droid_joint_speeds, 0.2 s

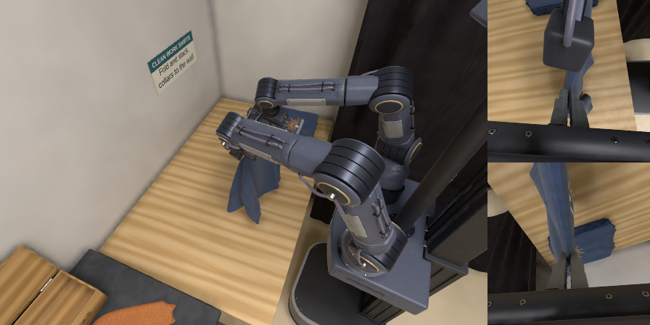R joints -68 52 -62 78 -3 79 -69, 488 -89 357, 10 -45 -89, 99 -7 15, 5. L joints -12 23 -1 87 8 63 -89, 501 86 357, 11 -47 -88, -99 7 -16, 3. Torso joints 580. Base. Camera 195 613 980, 35 -58 -74, -88 -48 -5

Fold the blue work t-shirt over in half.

[-0.16, -0.05, -0.05, -0.05, 0.06, 0.32, 0.18, 0.99, 0.06, -0.10, 0.04, -0.09, -0.03, 0.34, -0.21, 1.00, 0.003, 0.000, 0.000, 0.00]
